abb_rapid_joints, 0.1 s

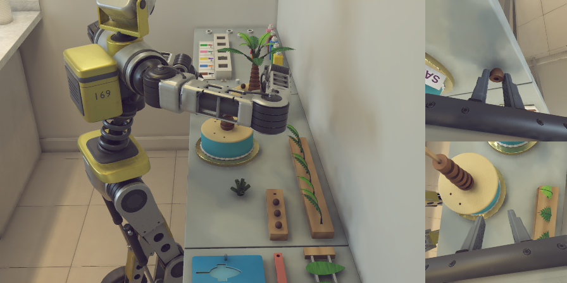R joints 89 60 -97 115 -80 58 -29, 413 -152 183, 8 46 -88, 98 -18 0, 41. L joints 18 55 -41 112 -153 74 65, 438 315 28, 45 16 -88, -33 94 0, 24. Torso joints 454. Base. Camera -407 -1336 1001, 40 74 -54, 88 -48 -1
T_ROB_R: MoveAbsJ [89.1,60.3,-97.0,115.0,-80.2,58.0,-29.4], vmax, fine, tool0;
T_ROB_R: g_MoveTo 41.0;
T_ROB_L: MoveAbsJ [17.9,55.2,-41.2,112.4,-153.2,74.0,65.2], vmax, fine, tool0;
T_ROB_L: g_MoveTo 24.2;
Set_torso [453.6];
Set_base [0.0,0.0,0.0];

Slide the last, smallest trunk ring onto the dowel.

T_ROB_L: MoveAbsJ [19.1,56.4,-40.0,115.1,-151.0,76.9,65.0], vmax, fine, tool0;
T_ROB_L: g_MoveTo 22.6;
Set_base [-0.3,0.0,0.0];
